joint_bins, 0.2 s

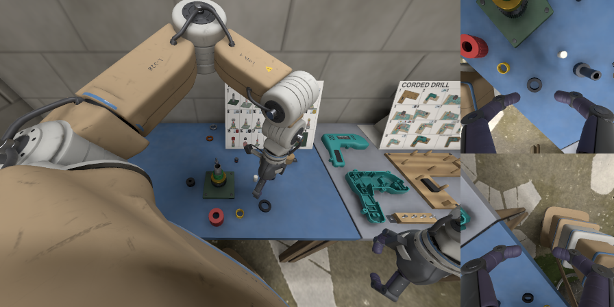R joints 112 18 -114 114 -66 11 -3, 342 -158 100, 0 0 -100, -99 -12 0, 46, tips 0 -32 130, 0 31 131. L joints 110 16 -111 113 -69 12 11, 340 146 103, 0 0 -100, 100 10 0, 52, tips 0 35 134, 0 -34 134. Torso joints 524. Base. Head 43 48. Camera 78 54 542, 49 46 -74, 68 -74 0

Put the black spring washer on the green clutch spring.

128 128 128 128 128 128 128 92 128 128 128 128 128 128 106 116 119 117 136 107 127 106 128 128 128 128 128 128 128 128 128 128 128 128
